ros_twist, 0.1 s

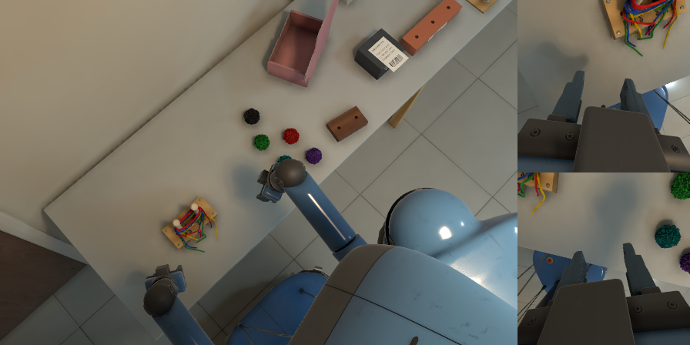R 427 -213 968, 26 11 -96, 41 -91 0, 50. L 439 145 950, 32 -21 -92, -51 -86 1, 50. Base. Camera 156 73 2366, 22 -21 -95, -69 -72 0

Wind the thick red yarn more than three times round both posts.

right_twist: {linear: {x: 0.000, y: 0.000, z: 0.000}, angular: {x: 0.00, y: 0.00, z: 0.00}}
right_gripper: {position: 0.050}
left_twist: {linear: {x: -0.019, y: 0.213, z: 0.041}, angular: {x: 0.11, y: 0.18, z: 0.31}}
left_gripper: {position: 0.050}
cmd_vel: {linear: {x: 0.000, y: 0.000}, angular: {z: 0.00}}
